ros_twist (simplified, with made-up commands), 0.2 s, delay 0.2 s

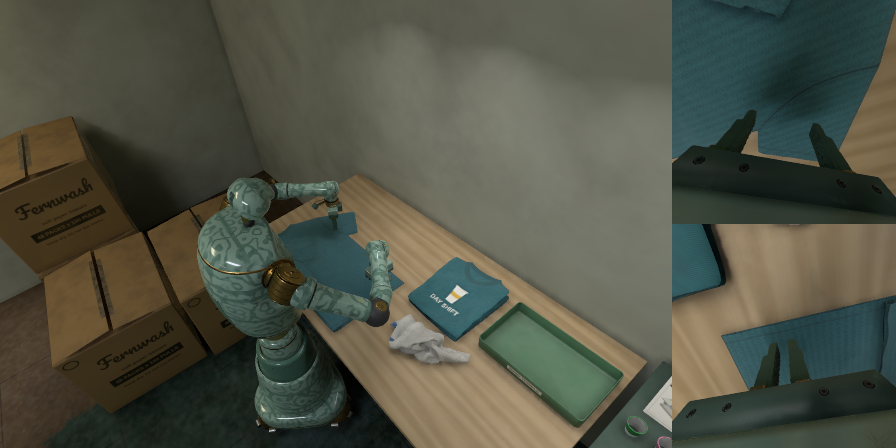R 447 -172 71, -1 0 -100, -100 -7 1, 13. L 507 290 68, -2 1 -100, 50 87 0, 75. Base. Camera -119 -1101 1428, 31 68 -67, 84 -52 -14

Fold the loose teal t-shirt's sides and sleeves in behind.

right_twist: {linear: {x: 0.000, y: 0.000, z: 0.000}, angular: {x: 0.00, y: 0.00, z: 0.00}}
right_gripper: {position: 0.013}
left_twist: {linear: {x: 0.000, y: 0.000, z: 0.000}, angular: {x: 0.00, y: 0.00, z: 0.00}}
left_gripper: {position: 0.075}
cmd_vel: {linear: {x: 0.000, y: 0.000}, angular: {z: 0.00}}
